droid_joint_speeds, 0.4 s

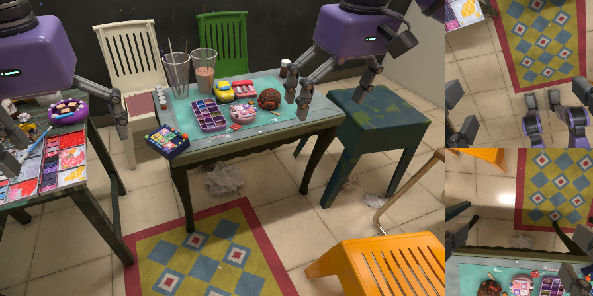R joints 85 99 -21 110 -79 103 -134, 586 -348 234, 0 0 -100, 13 99 0, 121. L joints 139 72 -71 113 105 -98 73, 597 94 251, 0 0 -100, 0 -100 0, 128. Torso joints 89. Camera 289 -27 494, 67 -24 -70, -33 -94 0

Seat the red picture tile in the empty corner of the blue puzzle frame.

[0.48, -0.35, -0.43, -0.28, -0.24, 0.11, 1.60, 0.63, 0.00, 0.00, 0.00, 0.00, 0.00, 0.00, 0.00, 0.00, 0.001]
